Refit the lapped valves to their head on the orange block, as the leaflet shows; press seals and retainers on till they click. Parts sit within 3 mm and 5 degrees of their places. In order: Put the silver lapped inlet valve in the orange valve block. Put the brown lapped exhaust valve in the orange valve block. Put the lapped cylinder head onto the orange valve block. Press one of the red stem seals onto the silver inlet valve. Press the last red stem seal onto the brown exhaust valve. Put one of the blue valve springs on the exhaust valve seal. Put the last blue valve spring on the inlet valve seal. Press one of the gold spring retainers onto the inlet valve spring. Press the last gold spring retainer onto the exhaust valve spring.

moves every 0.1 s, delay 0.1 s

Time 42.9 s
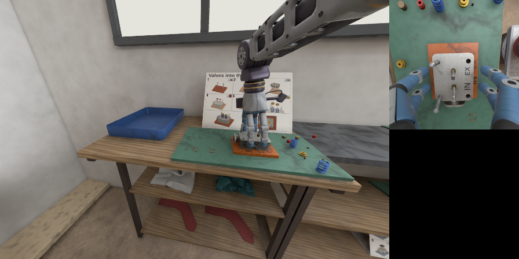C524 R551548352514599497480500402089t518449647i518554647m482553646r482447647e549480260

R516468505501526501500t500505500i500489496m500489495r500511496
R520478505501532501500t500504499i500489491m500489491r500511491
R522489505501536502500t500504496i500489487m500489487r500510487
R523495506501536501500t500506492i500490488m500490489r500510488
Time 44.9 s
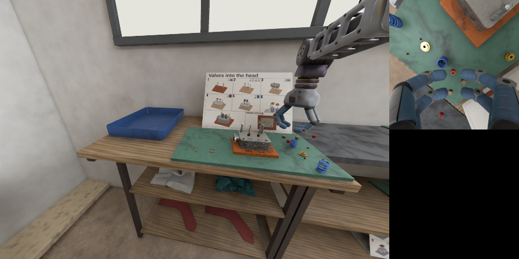C524 R593551362499600499447500585022t518481631i518519630m482519631r482481631e564485273

R510513502501516499500
R506511501500511499500
R503506500500506499500
hold
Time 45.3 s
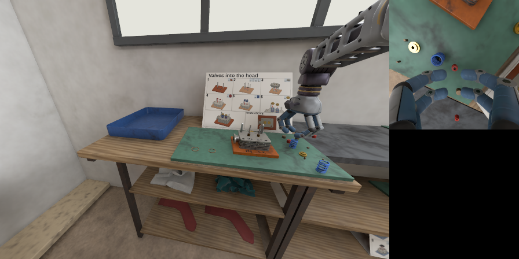C524 R596556363500600500464500593022t518481631i518519630m482519631r482481630e565485274

hold
hold
R500505501
R500511502
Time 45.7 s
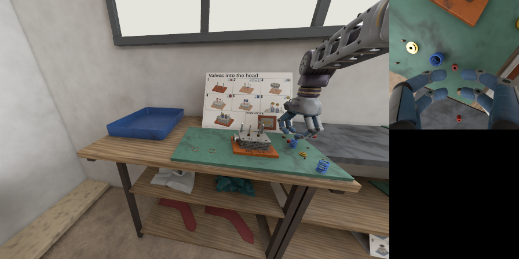C524 R597556363500600500466500594022t518481631i518519630m482519631r482481630e565485274

R500515502
R500514501
R500511500
R500507500
